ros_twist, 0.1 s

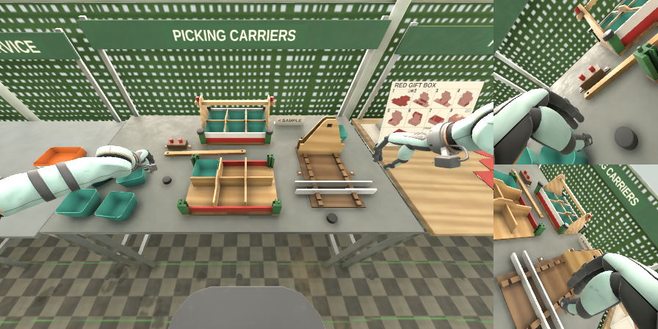R 438 -363 243, 0 0 -100, 94 34 0, 15, tips 12 25 104, 18 53 105, 3 53 105. L 550 358 90, 13 3 -99, -96 -24 -14, 19, tips 13 -23 105, 18 -55 106, 3 -54 105. Base. Head 0 42. Camera 135 0 578, 66 0 -75, 0 -100 0

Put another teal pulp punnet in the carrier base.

right_twist: {linear: {x: 0.000, y: 0.004, z: 0.002}, angular: {x: 0.00, y: 0.00, z: 0.00}}
right_gripper: {position: 0.015}
right_thumb: {thumb_x: 0.000, thumb_y: 0.000, thumb_z: 0.000}
right_index: {index_x: 0.000, index_y: 0.000, index_z: 0.000}
right_middle: {middle_x: 0.000, middle_y: 0.000, middle_z: 0.000}
left_twist: {linear: {x: -0.069, y: 0.204, z: -0.018}, angular: {x: 0.07, y: -0.28, z: 0.23}}
left_gripper: {position: 0.019}
left_thumb: {thumb_x: 0.000, thumb_y: 0.000, thumb_z: 0.000}
left_index: {index_x: 0.000, index_y: 0.000, index_z: 0.000}
left_middle: {middle_x: 0.000, middle_y: 0.000, middle_z: 0.000}
cmd_vel: {linear: {x: 0.000, y: 0.000}, angular: {z: 0.00}}
head: {pan: 0.00, tilt: 0.00}
